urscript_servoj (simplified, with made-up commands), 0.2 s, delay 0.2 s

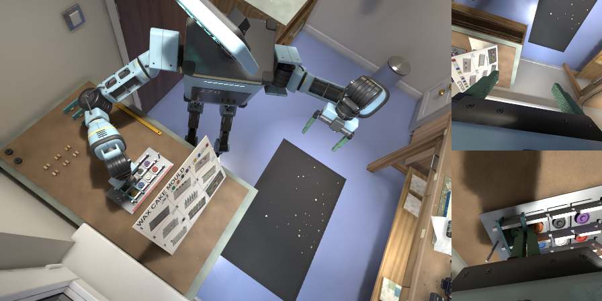R joints 70 55 -48 98 -112 99 155, 492 -371 897, 0 -1 -100, -84 54 -1, 5. L joints 126 62 -54 109 -72 115 -156, 402 325 1279, 29 -17 -94, 51 86 0, 110. Torso joints 454. Base. Camera 783 -131 1974, -40 16 -90, -1 98 18
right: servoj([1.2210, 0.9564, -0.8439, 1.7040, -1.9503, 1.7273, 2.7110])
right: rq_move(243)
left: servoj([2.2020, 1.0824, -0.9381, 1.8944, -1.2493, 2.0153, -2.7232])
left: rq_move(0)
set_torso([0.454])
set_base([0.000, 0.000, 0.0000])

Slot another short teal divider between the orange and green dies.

right: servoj([1.2171, 0.9551, -0.8442, 1.7019, -1.9530, 1.7238, 2.7181])
right: rq_move(213)
